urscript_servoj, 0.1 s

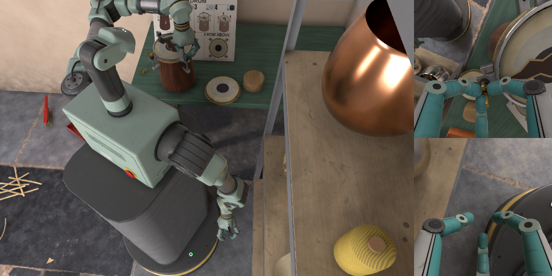R joints 17 20 -108 39 -135 47 117, 88 -314 333, -34 -25 -91, -28 95 -15, 36, tips 0 -26 146, 22 13 147, -22 13 147. L joints 99 34 -90 105 -119 114 116, 478 146 994, 0 0 -100, 12 99 0, 10, tips 0 15 131, 10 -5 130, -9 -8 130. Torso joints 338. Base. Camera -223 -482 1839, 42 33 -85, 56 -83 -4
servoj([0.2926, 0.3409, -1.8904, 0.6752, -2.3485, 0.8149, 2.0389]) # right
rq_move(191) # right
set_thumb([0.000, -0.026, 0.146]) # right
set_index([0.022, 0.013, 0.147]) # right
set_middle([-0.022, 0.013, 0.147]) # right
servoj([1.7300, 0.5973, -1.5690, 1.8269, -2.0763, 1.9914, 2.0312]) # left
rq_move(238) # left
set_thumb([0.000, 0.015, 0.131]) # left
set_index([0.010, -0.005, 0.130]) # left
set_middle([-0.009, -0.008, 0.130]) # left
set_torso([0.338])
set_base([0.000, 0.000, 0.0000])

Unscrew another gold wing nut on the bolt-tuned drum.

set_thumb([0.000, -0.026, 0.147]) # right
set_index([0.023, 0.013, 0.147]) # right
servoj([1.6780, 0.5957, -1.4960, 1.8184, -2.1470, 2.0673, 2.5646]) # left
rq_move(255) # left
set_thumb([0.000, 0.006, 0.125]) # left
set_index([0.000, 0.000, 0.122]) # left
set_middle([-0.003, 0.000, 0.125]) # left
set_base([0.000, 0.000, -0.0004])
